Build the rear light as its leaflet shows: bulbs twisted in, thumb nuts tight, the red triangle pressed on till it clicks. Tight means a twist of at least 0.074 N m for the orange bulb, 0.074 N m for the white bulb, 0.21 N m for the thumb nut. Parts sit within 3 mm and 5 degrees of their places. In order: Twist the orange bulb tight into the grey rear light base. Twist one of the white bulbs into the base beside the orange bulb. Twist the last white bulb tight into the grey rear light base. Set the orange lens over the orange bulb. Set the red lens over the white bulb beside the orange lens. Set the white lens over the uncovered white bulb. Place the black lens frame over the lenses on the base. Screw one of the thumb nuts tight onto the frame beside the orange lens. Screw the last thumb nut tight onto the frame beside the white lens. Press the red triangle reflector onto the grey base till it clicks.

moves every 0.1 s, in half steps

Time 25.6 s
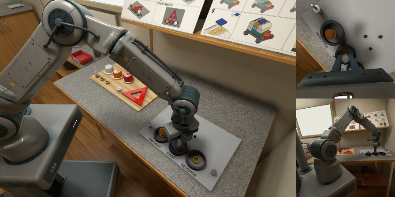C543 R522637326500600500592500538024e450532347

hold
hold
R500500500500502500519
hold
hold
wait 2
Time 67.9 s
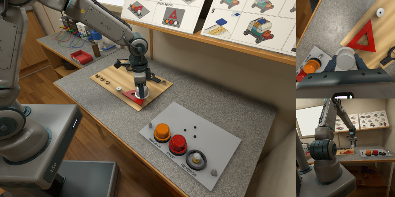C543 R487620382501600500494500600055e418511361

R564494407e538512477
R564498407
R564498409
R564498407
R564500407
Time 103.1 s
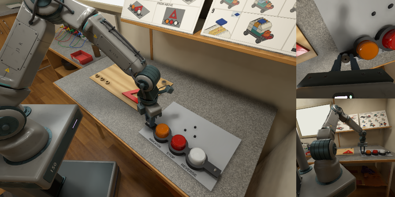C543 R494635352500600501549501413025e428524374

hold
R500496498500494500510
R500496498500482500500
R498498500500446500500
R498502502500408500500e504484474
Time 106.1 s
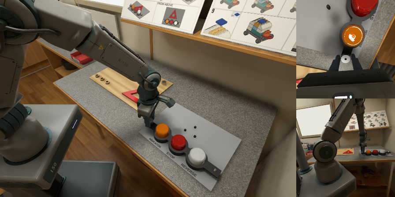C543 R494635352500600500468500405035e438516322

hold
R500500500500496500500
hold
R500500500500502500488
R500500500500506500500
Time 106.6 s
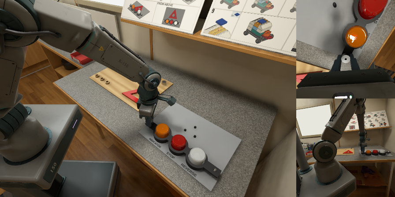C543 R494635352500600500472500404025e439516321

R500500500500518500500
R500500500500556500497
R500500500500594500500
R500500500498612500500
R500500500498614500500
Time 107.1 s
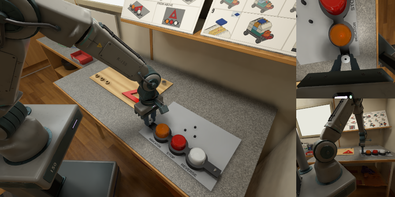C543 R495635352500600501418500443025e437515326

R500500498498616500500
R498500498498616500500e490494545
R498500498498616500500
R498500498498616502500
R498500498498616502500
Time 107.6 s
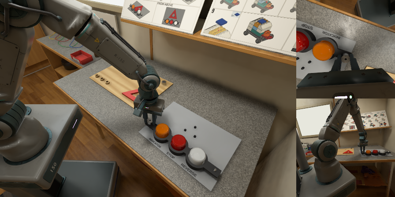C543 R495635352500600501409500542025e435514336

R498500498498616502500
R498500498498616500500
R498500498498616500500
R498498498498616502500
R496498498498616502500
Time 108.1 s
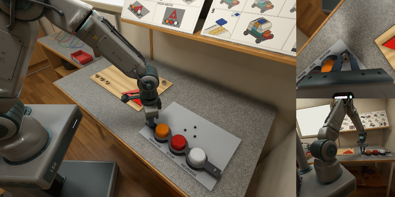C543 R495635352500600501491499600025e433514345

R496498498498616502500
R496498498498616500500
R498498498498616500500
R498498498498616502500e490512547
R498498500498616502500
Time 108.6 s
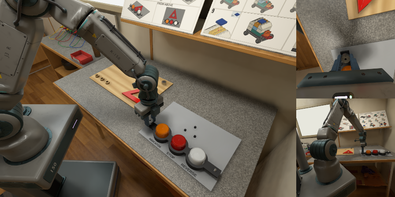C543 R495635352500600501582499557025e431516355

R498498500498616500500
R498498500498616500500
R498498498498616500500
R498498498498616500500
R498498498498616500500
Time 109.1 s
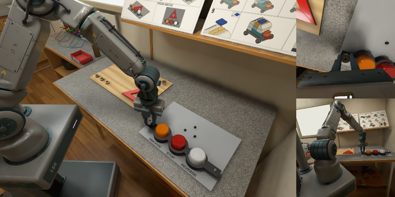C543 R495635352500600501595500468025e429520366

R498498498498616500500
R500496498498610500500
R500496498498570500500
R500496498498528500500
hold
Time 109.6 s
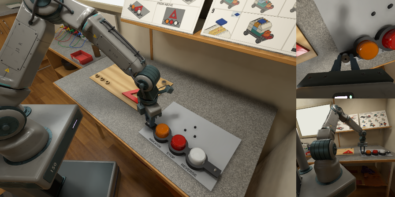C543 R494635352500600501548501412025e427524374

hold
R500496498500492500510
R500496498500480500500
R500498500500444500500
R498502502500408500500e504486474
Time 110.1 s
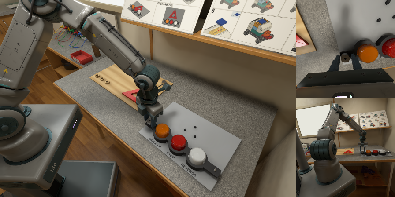C543 R495635352500600501570500429035e428522371

R498500500500388500500
R498500500500384502500
R500500500500384502500
R500500500502384500500
R500500500502384500500
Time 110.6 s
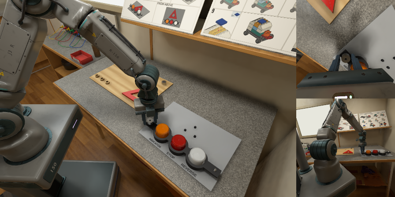C543 R494635352500600500597500525035e430518361

R500500500502384500500
R502500500500384500500
R500500500500384500500
R498500500502384502500
R500500500502384502500
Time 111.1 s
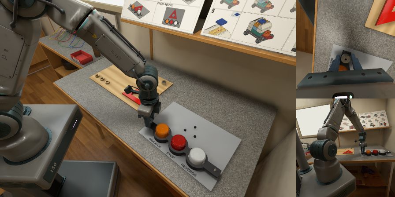C543 R494635352500600500527500596035e432515350

R500500500502384500500e507494468
R500500500500384500500
R498500500500384500500
R500500500502384500500
R500498500502386500500
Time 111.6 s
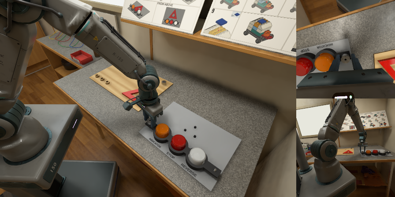C543 R494635352500600500430500571035e434514341

R500498500500384500500
R500500500500384500500
R500500500502384500500
R500500500502384500500
R500500500502384500500
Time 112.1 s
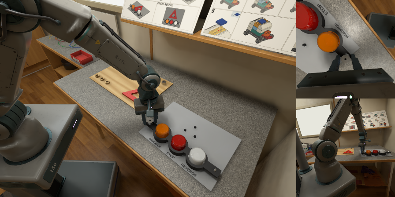C543 R494635352500600500403500475035e436514331

R500500500500384500500
R500500500500386500500e509506471
R500500500502386500500
R500500500502392500500
R500500500500430500500
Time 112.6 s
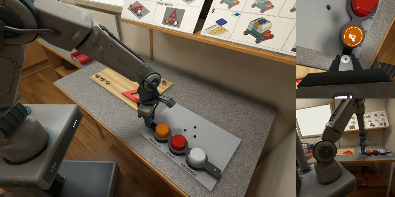C543 R495635352500600500468500405035e439516322

R498500500500472500500
hold
R500500498
R500500500500502500488
R500500502500506500500
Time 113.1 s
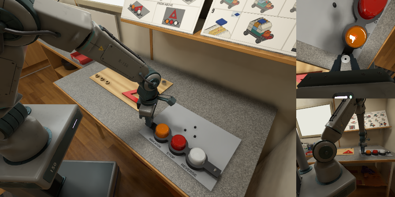C543 R494635352500600500472500404026e439516321

R500500500500518500500
R500500500500556500497
R500500500498594500500
R500500500498612500500
R500500500498616500500
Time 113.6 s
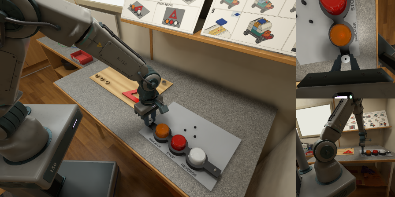C543 R495635352500600500418500443025e437515326

R500500500500616500500
R498500498498616500500
R498500498498616500500
R498500498498616500500e490498543
R498500498498616500500
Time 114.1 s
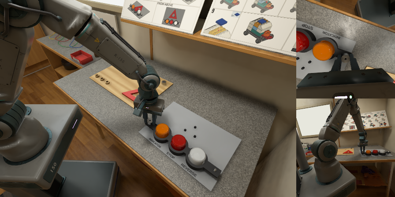C543 R495635352500600500405500533025e435514336

R498500498498616502500
R498500498500616502500
R498500498498616500500
R498500498498616500500
R498500498498616500500
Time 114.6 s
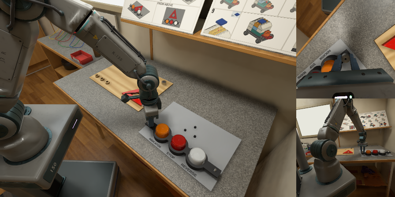C543 R495635352500600501491499600025e433514345

R498500500498616500500
R498498500498616500500
R498498500498616500500
R498498500498616500500e490510545
R498498498498616500500
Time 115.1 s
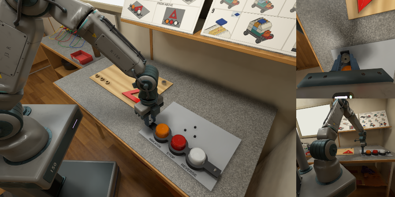C543 R495635352500600500582500557025e431516355

R498498498498616500500
R498498498498616500500
R498498500498616500500
R498498500498616500500
R498498500498616500500
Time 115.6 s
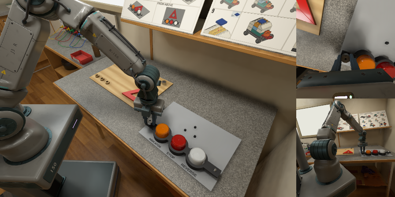C543 R495635352500600500591500458025e429520366

R500498498498616500500e492526549
R500498498498608500500
R500496498498570500500
R500496498500528500500
hold
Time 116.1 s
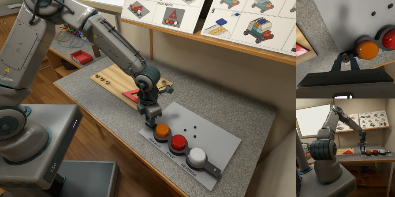C543 R494635352500600501548501412025e428524374

hold
R500496498498494500510
R500496498500482500500
R500498498500444500500
R500498500500406500500
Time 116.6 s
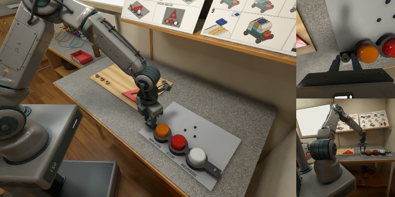C543 R495635352500600500570500429035e428523372

R498498500500386500500
R498500500502384500500
R500500500502384502500
R500500500502384502500
R500500502502384500500e507486464
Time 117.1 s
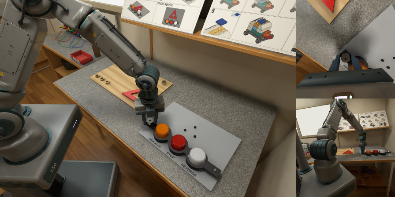C543 R495635352500600500597500525035e430518361

R498500500502384500500
R500500500500384500500
R500500500500384500500
R500500500502384500500
R500500500502384500500
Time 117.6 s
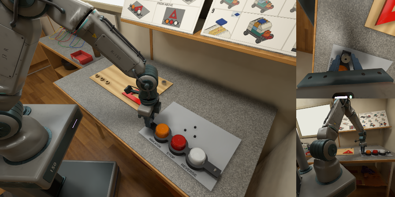C543 R495635352500600500527500596035e432515351

R500500500500384500500
R500500500500384500500
R500500500502384502500
R500500500502386502500
R500500500500384500500e505500470
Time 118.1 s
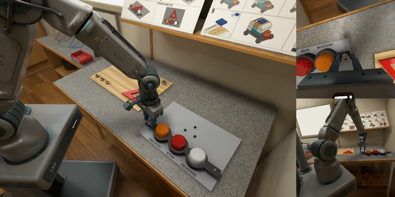C543 R495635352500600500430499572035e434514341

R500498500500384500500
R500498500502384500500
R500500500502384500500
R498502500502384500500
R498500502502384500500
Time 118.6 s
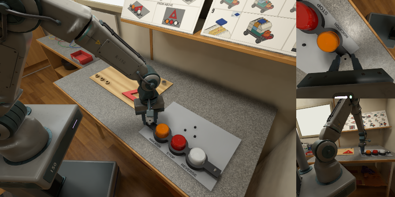C543 R494635352500600500401500485035e436514332

R500500500502384500500
R500500500500384500500
R500500500500386500500e509506471
R500500500502392500500
R500500500502430500500
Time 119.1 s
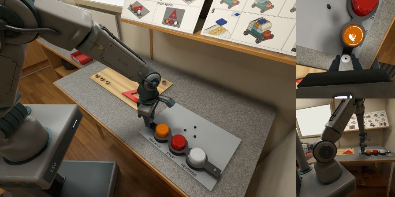C543 R494635352500600500468500405035e438516323

hold
hold
hold
R500500498500506500487
R500500500500518500500
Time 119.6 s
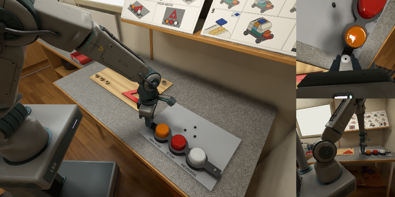C543 R494635352500600500470500405026e439516321

R500500500500554500500
R500500500498590500500
R500500500498608500500
R500500500498610500494
R500500500498610500500
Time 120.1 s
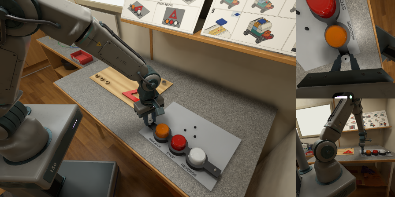C543 R495635352500600500409500458026e437514328

R500500498498612500500
R498500498500612500500
R498498498500612500500
R498498498498612500500
R498498500498610502500
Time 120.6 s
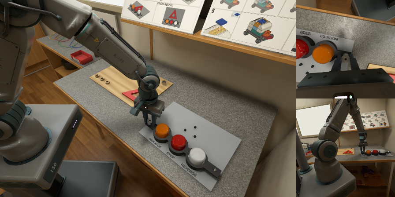C543 R495635352500600501411500546025e435514337

R498498500498610502506e492502543
R498498500498612500500
R498498500498612500500
R498498500498612500500
R498498498498610500500
